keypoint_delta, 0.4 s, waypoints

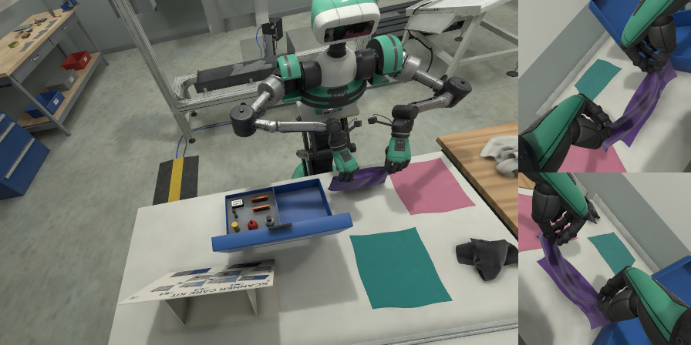R 233 799 570, -3 100 3, 44 4 -90, 0, tips 15 40 123, 21 53 126, 4 52 125, -13 47 121, -28 50 109. L 395 798 590, 0 100 3, 22 -3 97, 0, tips 16 -42 123, 22 -54 126, 5 -52 125, -13 -48 122, -28 -50 109. Base. Camera 1781, -11 78 61, 99 14 0

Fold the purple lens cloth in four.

R506523468494498512494501513t501514494i498491497m501497498r500500500l500500500 L501524467503498513503500513t501487495i499511496m500503499r500500500l500499500 B500500500
